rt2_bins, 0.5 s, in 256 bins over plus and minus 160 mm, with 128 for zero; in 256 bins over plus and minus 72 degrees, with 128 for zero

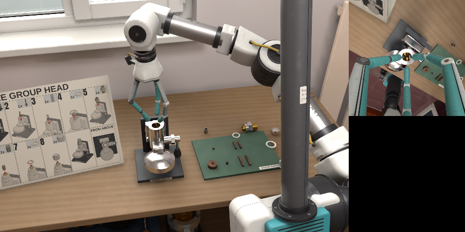R 570 182 205, -3 -7 -100, 0 -100 7, 28, tips 0 -21 200, 18 10 200, -18 10 200. Base. Camera -351 365 928, 76 -20 -61, -27 -96 -2

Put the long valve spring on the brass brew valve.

0 103 56 136 152 100 122 214 128 128 128 128 128 128 128 128 128 128 128 128
